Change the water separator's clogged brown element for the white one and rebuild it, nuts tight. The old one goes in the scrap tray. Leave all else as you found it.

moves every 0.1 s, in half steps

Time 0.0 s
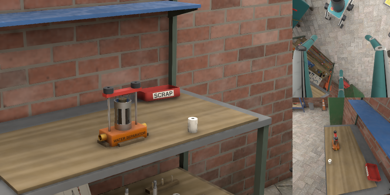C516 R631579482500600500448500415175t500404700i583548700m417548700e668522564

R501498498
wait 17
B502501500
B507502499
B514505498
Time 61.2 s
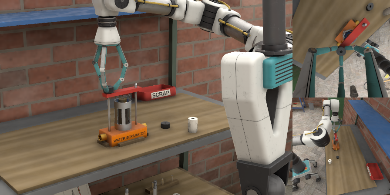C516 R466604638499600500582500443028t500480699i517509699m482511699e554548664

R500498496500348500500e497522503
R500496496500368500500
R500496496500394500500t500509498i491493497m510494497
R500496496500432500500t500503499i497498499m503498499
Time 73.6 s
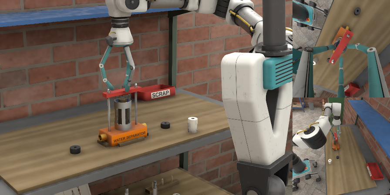C516 R476607648500600499438501578050t500469699i527516700m473515700e566538667

R500512496t500508500i493496500m508496500
Rt500511500i490494500m511494500
Rt500511500i490494500m510494500
Rt500501499i498499499m502498499
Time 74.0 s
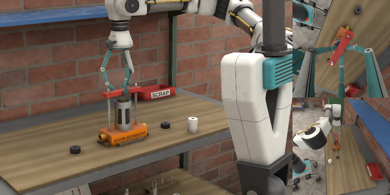C516 R476609648501600500438501578032t500477700i519512700m482512700e566539667

Rt500505498i496496497m505495497
Rt500509496i492492495m509492495
Rt500510497i492492497m510492496
Rt500512497i492492498m509491497
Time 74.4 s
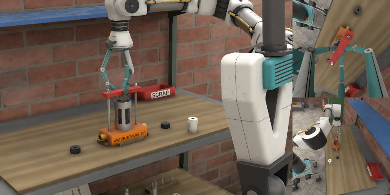C516 R476609648501600499438501578027t500476699i515510698m486511698e566539667

Rt500513497i494492498m505491498
R501496498t500511497i495492498m503491498
Ri496491498
Ri492493497m508493497
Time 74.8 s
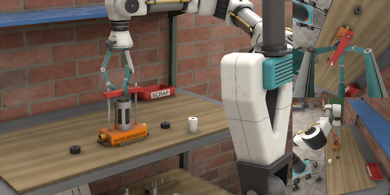C516 R476609648501600499438501578026t500476699i514510698m486510698e566539667

hold
hold
R500486496
R501476496i496493498m504492498
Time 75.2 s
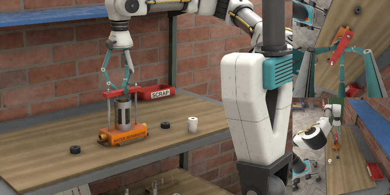C516 R476609649501600499438501578024t500476699i512510697m489510697e566539667

R500454496
R499440493
R489434478
R477442456i497492498m504491498
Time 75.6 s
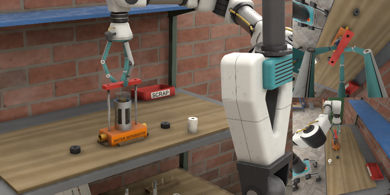C516 R476601648500600499438501578024t500476699i512510697m489510698e566536666

R459468424e450480469
R442500397e432484460
R434532383t500512497i497492498m503491497
R433556381
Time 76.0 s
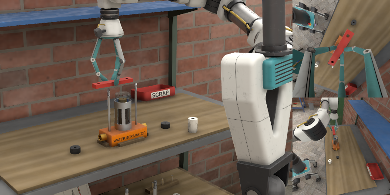C516 R468599634501600500438501578024t500476699i512510697m489510698e556532660

R439578389
R444592398
R450604409i497491498m502490498e429548467
R457614418e439552474
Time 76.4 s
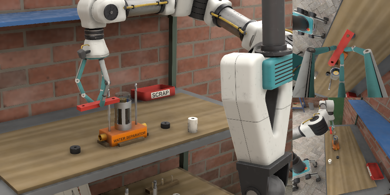C516 R458613618501600500438501578024t500476699i512510697m489510697e542538653

R465624432e447560477
R472634446i494494497m506494497e455566482
R481632462e464568488
R489626474e474570494
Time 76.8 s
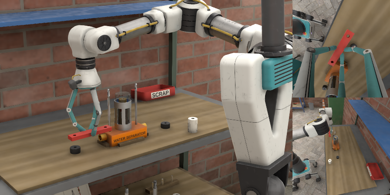C516 R453634608501600500438501578023t500476699i511510697m489510697e534547649

R495602485e484556498
R499576493
R500544496
R501526496
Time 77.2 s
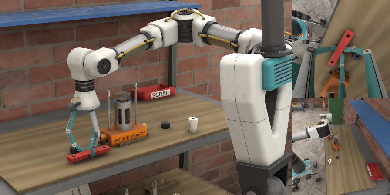C516 R452649607501600500438501578023t500476699i511510697m490510697e531555649

hold
R501504498t500509498i497495499m503494499
Rt500503500i499498500m501498500
Rt500499500i501500500m499500500
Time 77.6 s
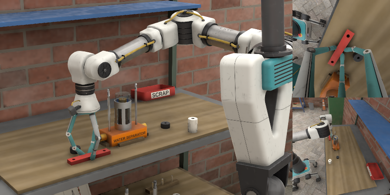C516 R452651607501600500438501578024t500476699i511511697m490511697e531556649

Rt500499500i501500500m499501500
Rt500498500i502501500m498501500
Rt500498500i502501500m498501500
Rt500494499i508503500m493503500
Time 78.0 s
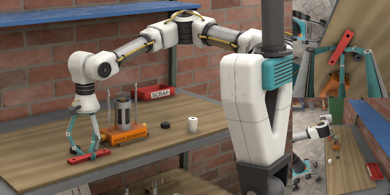C516 R452651607501600499438501578028t500473699i513512697m488512697e531556649

Rt500494500i511504501m488504501
Rt500497501i511503502m489503502
Rt500501501m492502502
Ri504501501
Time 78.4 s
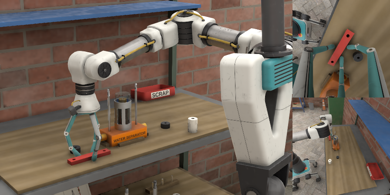C516 R452651607501600499438501578047t500468700i525515699m475516699e531556649

hold
Rm498500500
Rm497500500
hold
Rm499500500
Ri501500500
R501496498
R501490498i502500500
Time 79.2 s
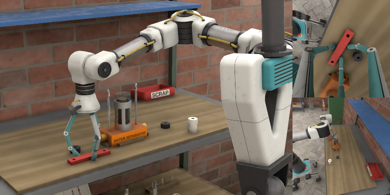C516 R452651607501600500438501578050t500469700i527516699m472516699e531556649

R501482498i501500500
R501472496m501500500
R503452499t500494500i504503500m496503500
R504426506t500490500i508505500m492505500
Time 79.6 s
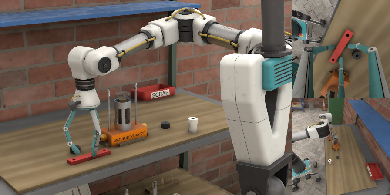C516 R452646607500600499438501578056t500465700i530517699m470517699e531554649

R510398517e524448510
R517378526e533436513
R525370536e544432520
R529368540
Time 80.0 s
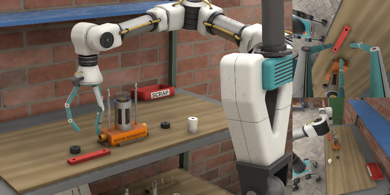C516 R455627612500600500438500578069t500459700i535520699m465521699e536545651

R531368547
R534370550
R537374553
R539376559500500500500e554452517
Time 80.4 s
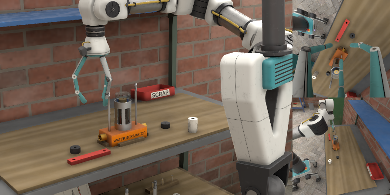C516 R460606620500600499438501578069t500459700i535520699m465521699e545536655

R541380564e556454516
R545384570e559454515
R549398576
R555418582
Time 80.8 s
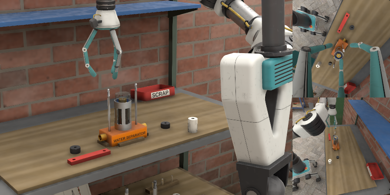C516 R468589632500600499438500578069t500459700i535520699m465521699e555528657

R555460582
R549510576
R540562561
R527602541e533552537
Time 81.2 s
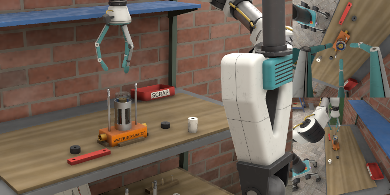C516 R476591644500600499438501578069t500459700i535520699m465521699e564530663

R518624524e523558533
R511634511e515558527
R505624504502498501500
R503604499
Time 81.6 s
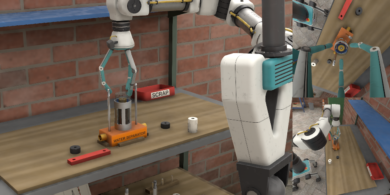C516 R477612647500600499437500578069t500459700i535520699m465521699e567539668

R501576496
R501548496
R501526498
R501512498
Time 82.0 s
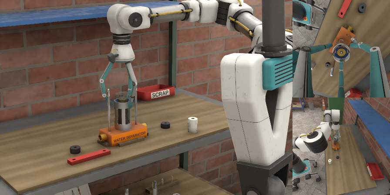C516 R477620647500600500437500578069t500459700i535520699m465521699e567544669

hold
hold
Rt500506500i495497500m505497500
Rt500512500i491494500m509494500
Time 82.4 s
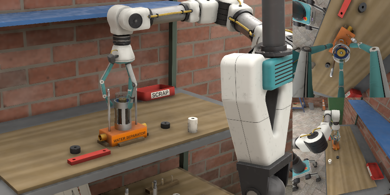C516 R477621647500600500437500578062t500463700i533519699m467519699e567544669

Rt500504499i495497499m504497499
Rt500509498i488493498m512493498
Rt500516495i479488494m520489494
Rt500520495i476486493m524487493
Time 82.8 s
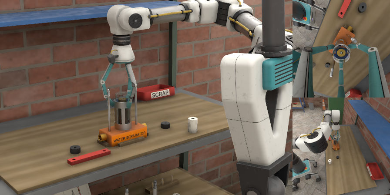C516 R477621647500600500437500578053t500468698i529517699m471516699e567544669

hold
Rt500517496i476485493
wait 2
R500486496
R500472496
R500448496
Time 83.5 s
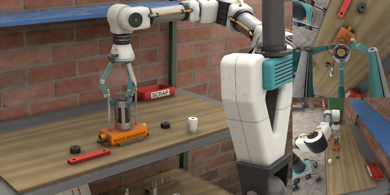C516 R477619647500600500437500578053t500468698i529517699m472517699e567544669

R501428496e506466491
R501414498
R501406498
R501404496
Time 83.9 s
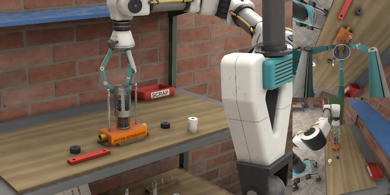C516 R477607647499600500437500578053t500468698i529517699m472517699e567538667

R500404496i477484492m523487493
R500402496
R497404497
R485412505e483466478
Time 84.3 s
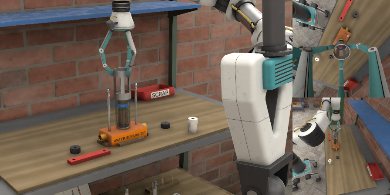C516 R477592647500600500437500578053t500468698i529517699m472517699e567532665

R466428515e468470472
R437464529
R413504541
R404550546
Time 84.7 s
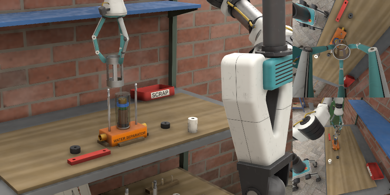C516 R469584651500600499437500578053t500468698i529517699m472517699e559529660

R409580544
R423604536e435558485
R439616529e450560491
R452626522e462564498
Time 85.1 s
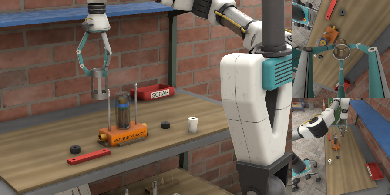C516 R456599658500600499437501578053t500468698i529517699m472517699e547537657

R466630515e471568503
R477628508e480568507
R488622504e486566509
R494600500e493552508
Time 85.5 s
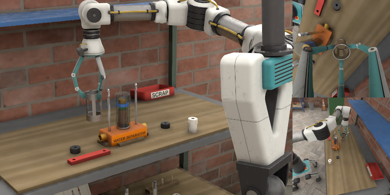C516 R451620661500600499437501578053t500468698i529517699m472517699e543548658

R498574499
R501544498
R501524496
hold
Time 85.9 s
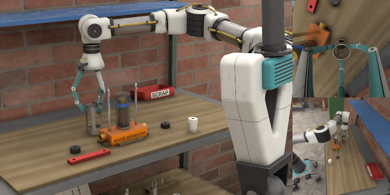C516 R450631661500600500437500578053t500468698i529517699m472517699e543552659

Rt500513497i482488495m517490495
Rt500504499i494496499m506497499
Rt500499500i501500500m499500500
Rt500499500i501501500m499501500
Rt500499500i501501500m499501500
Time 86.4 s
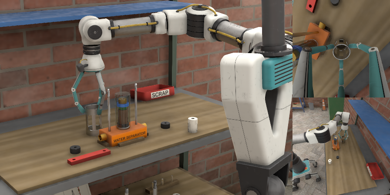C516 R450631661500600500437500578057t500466699i531518699m470518699e543553659

Rt500498500i501501500m498501500
Rt500495500i504502500m495503500
Rt500495500
Rt500496501
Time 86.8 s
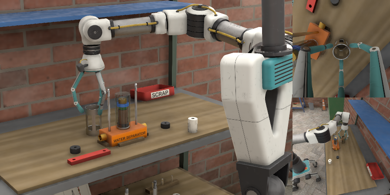C516 R450631661500600500437500578067t500460699i535520699m465520699e543553659

Rm498501501
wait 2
R501490496
R501480496
R501464496
R501448496t500503500i498499501m502498500
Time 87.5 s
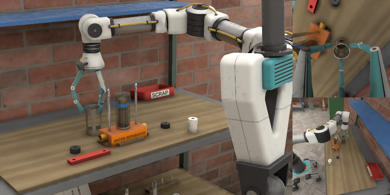C516 R450629661500600500437500578069t500459699i535520699m464521700e543552659

R512422492i497498500m504497499
R526400484t500509498i489494498m511493498e521450502
R552390471t500502500i498499500m502499500
R579396458t500498501i503502501m498502501
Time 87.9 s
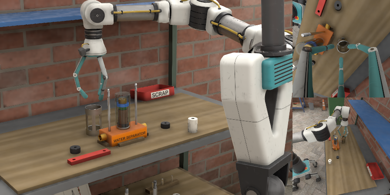C516 R454615659499600500437500578053t500466698i528516698m472516698e547545659

R601418446t500496501
R614444440m498501500e597464538
R607478443
R588508451499502497500
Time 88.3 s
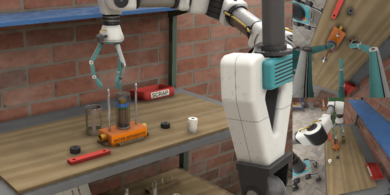C516 R470605651499600500437499578063t500462699i533519700m467519699e562538665

R556538468
R528554483
R509550493
R502536494
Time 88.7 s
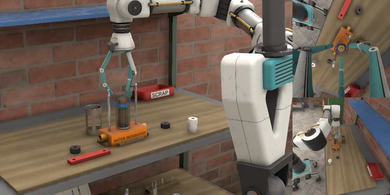C516 R477612647500600500438500578063t500462699i533519700m467519699e567540668

R500518496
hold
hold
Rt500503500i497498500m502499500
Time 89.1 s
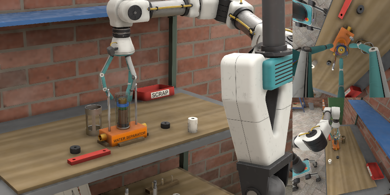C516 R477614647500600500438500578063t500462699i533519700m467519699e567542668

Rt500508500i493496500m507496500
Rt500502500i499499500m501499500
Rt500506499i493496498m507496499
Rt500503500i497498500m502499500
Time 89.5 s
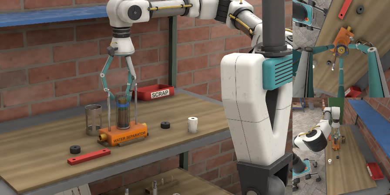C516 R477614647500600500438500578052t500468699i528516699m472516699e567542668

Rt500505500i496498500m504498500
Rt500504499i494497499m506497499
Rt500510497i486492496m514492496
Rt500516495i479487493m521487493
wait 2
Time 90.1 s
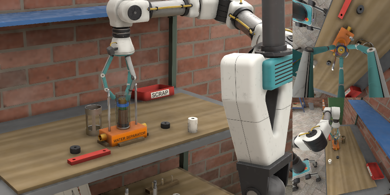C516 R477614647500600500438500578046t500471698i526515699m474515699e567542668

hold
R501484498t500514497
R501468498
R501440498e503474493
R500420496e504464489
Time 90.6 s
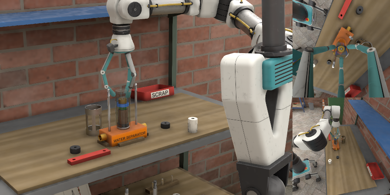C516 R477611647500600500438500578046t500471699i526515699m474515699e567540668

R500404496e500458485
R500396496e498456482
R500394496
R499390497
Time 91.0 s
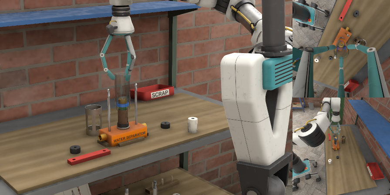C516 R477595647500600500438500578046t500471699i526515699m474515699e567533665

R489382496500504500500
R471378491500510500500
R438398484500518500500
R406432476501524498500e405466430
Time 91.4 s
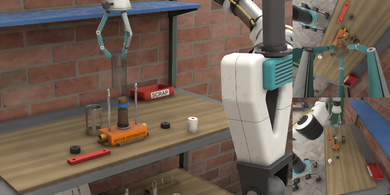C516 R474577647500600499441500581046t500471699i526515699m474515699e562525660

R384486473503528499500e391490428
R376530472503532499500e386510429
R381568474502532501500i479489494e400536443
R393590477501534503500e409548453
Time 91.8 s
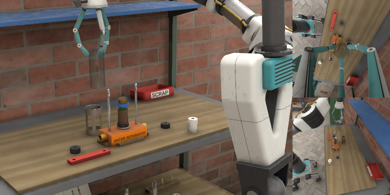C516 R454578643501600500456501590046t500471699i525515699m474515699e544525648

R409608481501532503500e424556463
R423620482501532503500e436562472
R439630486502532501500e448566479
R451636487502532501500e456568487
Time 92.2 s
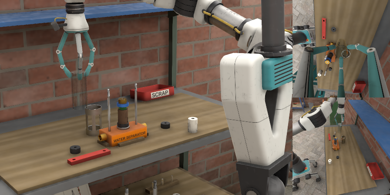C516 R440597640501600500473501596046t500471699i525516699m474515699e532534642

R467636491502526501500
R479628494501520503500
R490602494
R497574497
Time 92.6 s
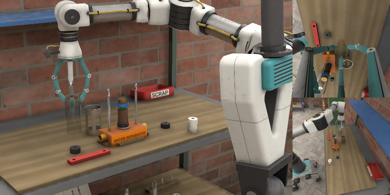C516 R436618639501600500485500599046t500471699i525516699m474515699e528544643

R500544496i481487494m521489494
R501526496
hold
Rt500511498i484491496m515491496
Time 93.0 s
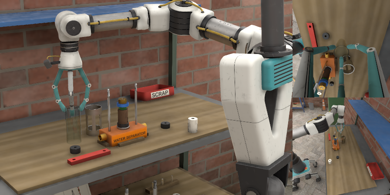C516 R435625639500600500486500599046t500471699i526515699m474516699e528547644

Rt500504499i495497499m505497499
Rt500499500i500501500m499500500
Rt500499500i501501500
Rt500498500i501501500m498501500
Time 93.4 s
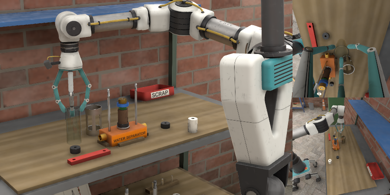C516 R436625639500600500486500599050t500469699i527516699m473516699e528548644

Rt500498500i502501500m498501500
Rt500495500i505502500m496503500
Rt500495500i504502500m496502500
Ri503502500
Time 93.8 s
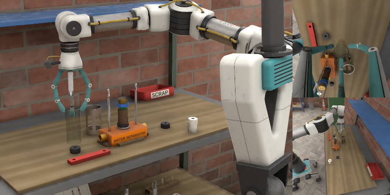C516 R436625639500600500486500599059t500464699i531518699m469519699e528548644

hold
hold
Rt500499501
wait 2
R501492496
R501482496
R501466496e496482490
